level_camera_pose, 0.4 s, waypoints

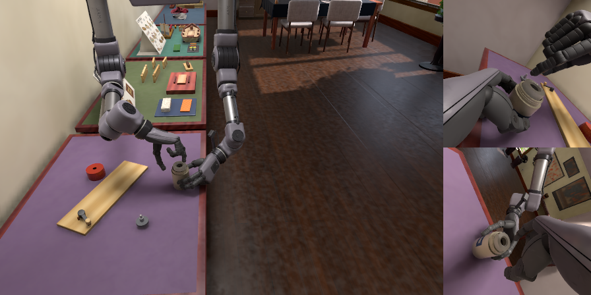R -163 581 738, 23 92 -30, 90 -8 44, 38, tips 14 10 124, 24 83 126, 5 44 74, -11 40 66, -27 38 59. L -145 666 765, -92 37 -6, -7 0 100, 56, tips 15 -12 124, 24 -83 125, 5 -84 125, -12 -42 56, -28 -40 51. Base. Camera 706, 0 58 82, 100 1 0
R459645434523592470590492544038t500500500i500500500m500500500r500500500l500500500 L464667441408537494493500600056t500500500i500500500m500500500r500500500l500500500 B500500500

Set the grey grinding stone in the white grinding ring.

R439651399514590459598492515039t500501500 L464667441407537494493500600042t501486499i499507499m500507499l500501501
